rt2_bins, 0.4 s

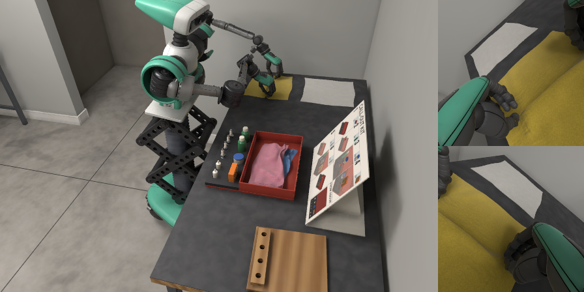R 400 257 15, 4 8 -100, 99 10 5, 0, tips 16 45 120, 20 54 124, 4 57 124, -12 57 122, -28 59 110. L 405 448 14, 3 -10 -99, -97 24 -6, 9, tips 15 -39 122, 21 -61 125, 4 -64 124, -12 -58 122, -28 -60 109. Base. Camera 645 -1361 975, -24 74 -63, 96 27 -5

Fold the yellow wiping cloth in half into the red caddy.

0 128 128 128 128 128 128 249 127 121 131 129 131 130 128 128 129 128 125 128 129 125 127 128 128 128 128 128 128 219 128 129 129 128 127 128 128 128 128 128 128 128 128 128 128 128 128 128
